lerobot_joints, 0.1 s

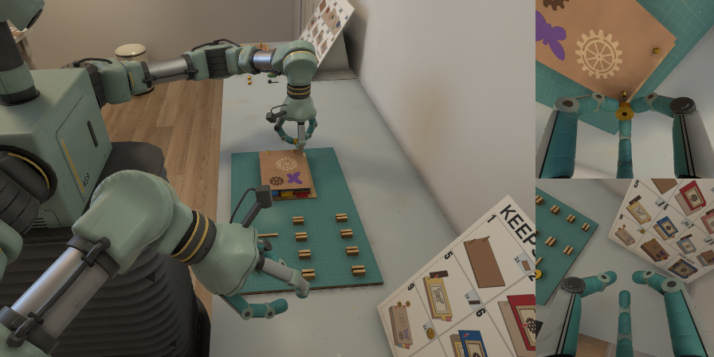R joints 115 77 -95 133 -137 90 -58, 481 -353 183, 70 0 -71, 0 -100 -1, 27, tips 0 -22 146, 18 10 146, -19 11 146. L joints 86 33 -74 82 -142 129 155, 570 208 54, 0 0 -100, -89 45 0, 19, tips 0 18 132, 16 -8 132, -16 -8 133. Torso joints 223. Base. Camera 442 -667 626, 4 79 -62, 100 -7 -2
{"right_j1.pos": 115.3, "right_j2.pos": 77.4, "right_j3.pos": -94.8, "right_j4.pos": 133.4, "right_j5.pos": -136.5, "right_j6.pos": 90.2, "right_j7.pos": -57.9, "right_grip.pos": 19, "right_thumb_x.pos": 0.0, "right_thumb_y.pos": -21.8, "right_thumb_z.pos": 146.2, "right_index_x.pos": 18.4, "right_index_y.pos": 10.4, "right_index_z.pos": 146.3, "right_middle_x.pos": -18.7, "right_middle_y.pos": 10.6, "right_middle_z.pos": 146.4, "left_j1.pos": 85.6, "left_j2.pos": 33.0, "left_j3.pos": -73.6, "left_j4.pos": 82.3, "left_j5.pos": -142.3, "left_j6.pos": 129.2, "left_j7.pos": 155.1, "left_grip.pos": 14, "left_thumb_x.pos": 0.0, "left_thumb_y.pos": 17.6, "left_thumb_z.pos": 132.2, "left_index_x.pos": 15.5, "left_index_y.pos": -8.4, "left_index_z.pos": 132.1, "left_middle_x.pos": -15.6, "left_middle_y.pos": -8.4, "left_middle_z.pos": 132.6, "t1.pos": 223.0, "forward.pos": 0.0, "left.pos": 0.0, "turn_left.pos": 0.0}

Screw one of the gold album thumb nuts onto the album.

{"right_j1.pos": 115.3, "right_j2.pos": 77.4, "right_j3.pos": -94.8, "right_j4.pos": 133.4, "right_j5.pos": -136.5, "right_j6.pos": 90.2, "right_j7.pos": -57.9, "right_grip.pos": 19, "right_thumb_x.pos": 0.0, "right_thumb_y.pos": -22.3, "right_thumb_z.pos": 146.2, "right_index_x.pos": 17.7, "right_index_y.pos": 10.5, "right_index_z.pos": 146.1, "right_middle_x.pos": -18.2, "right_middle_y.pos": 10.7, "right_middle_z.pos": 146.4, "left_j1.pos": 85.6, "left_j2.pos": 33.0, "left_j3.pos": -73.8, "left_j4.pos": 83.9, "left_j5.pos": -142.9, "left_j6.pos": 129.5, "left_j7.pos": 156.3, "left_grip.pos": 3, "left_thumb_x.pos": 0.0, "left_thumb_y.pos": 14.1, "left_thumb_z.pos": 130.3, "left_index_x.pos": 9.3, "left_index_y.pos": -5.9, "left_index_z.pos": 128.6, "left_middle_x.pos": -9.0, "left_middle_y.pos": -5.1, "left_middle_z.pos": 128.7, "t1.pos": 223.0, "forward.pos": 0.1, "left.pos": -0.1, "turn_left.pos": 0.0}
